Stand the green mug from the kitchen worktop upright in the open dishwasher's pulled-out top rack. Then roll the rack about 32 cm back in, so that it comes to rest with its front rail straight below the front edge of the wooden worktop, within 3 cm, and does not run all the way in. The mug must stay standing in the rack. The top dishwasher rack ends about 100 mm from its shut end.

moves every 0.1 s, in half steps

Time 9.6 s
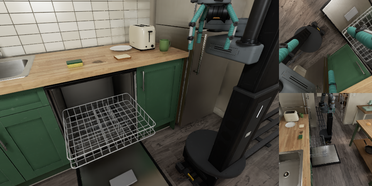C531 R560539385500600500412500453128e587446433

R500500500500500500482
R499502520
R496504553
R494506584
R495506602
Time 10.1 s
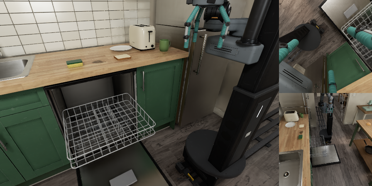C531 R559540398500600500412499453126e589444442

R494508608
R493508606502502500500
R493508606
R494508608
R494508608
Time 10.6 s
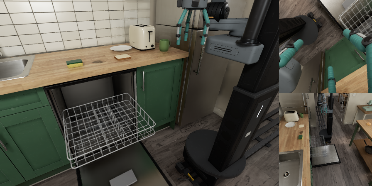C531 R557542428500600499412499453110e596442462

R493508606
R493508606
R493508606502502500500
R494508608
R492508608
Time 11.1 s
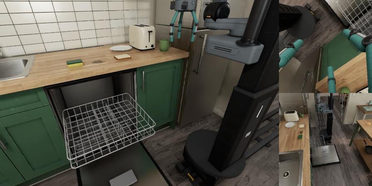C531 R555545458500600499411500454110e603442475

R491508606
R493508606
R494508608
R492508608
R491508606
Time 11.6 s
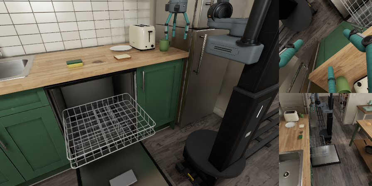C531 R553547487500600499411500454110e604443484

R491508606502502500500
R491508606
R492508608
R492508608
R491508606
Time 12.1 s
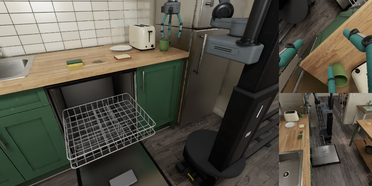C531 R551549517501600499411500455110e598446496

R491508606502502502500
R491508606
R491508606
R492508608
R491508606
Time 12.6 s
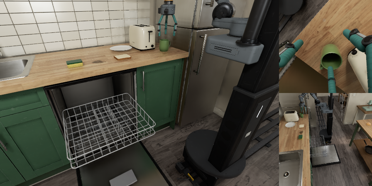C531 R549552547501600499410500456110e592453512

R491508606
R494508594
R493506574
R495504545
R496502517
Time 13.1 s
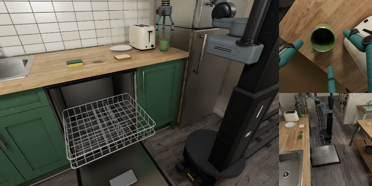C531 R548553567500600499410500456110e587464526

hold
hold
hold
R500502498
R507520491
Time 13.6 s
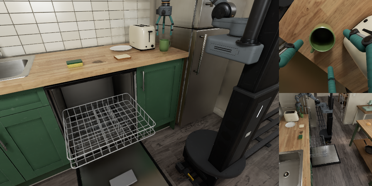C531 R548554566500600500410500455110e587463525

R512542484
R510560488
R505568495
R502572498
R500568498
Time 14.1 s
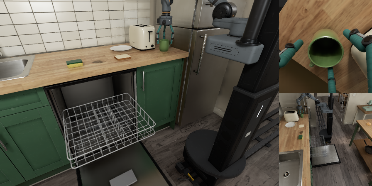C531 R550572564501600500410500456110e585467527

R500554500
R500536500
R500518500
R500506500
hold
hold
